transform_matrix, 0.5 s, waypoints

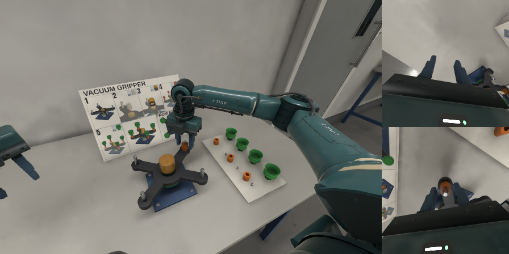R 493 -189 110, -1 0 -100, -78 -63 0, 42. L 440 233 203, 0 0 -100, 50 -87 0, 44. Base. Camera 108 -36 500, 73 -33 -60, -42 -91 0
right matrix: 0.630 -0.776 -0.007 0.493 -0.776 -0.630 0.002 -0.189 -0.006 0.004 -1.000 0.110; gripper: 0.042
left matrix: 0.867 0.498 0.000 0.440 0.498 -0.867 0.001 0.233 0.001 -0.001 -1.000 0.203; gripper: 0.044
base: 0.000 0.000 0.000

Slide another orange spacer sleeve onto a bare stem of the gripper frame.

right matrix: 0.630 -0.777 -0.007 0.504 -0.777 -0.630 0.002 -0.239 -0.006 0.004 -1.000 0.173
left matrix: 0.867 0.498 0.000 0.440 0.498 -0.867 0.002 0.233 0.001 -0.002 -1.000 0.203
